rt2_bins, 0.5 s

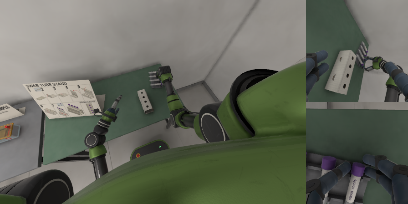R 618 -318 29, -4 -15 -99, -99 -9 5, 20, tips 0 -19 146, 12 18 147, -12 19 146. L 443 75 225, 75 -48 -45, 17 -52 84, 93, tips 0 56 146, 12 -55 146, -12 -54 147. Base. Camera 91 -23 832, 42 -16 -89, -36 -93 0

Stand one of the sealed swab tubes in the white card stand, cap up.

0 128 133 164 82 136 132 250 128 135 125 128 123 126 128 123 126 128 128 128 128 128 128 68 128 128 128 128 128 128 128 128 128 128 128 128
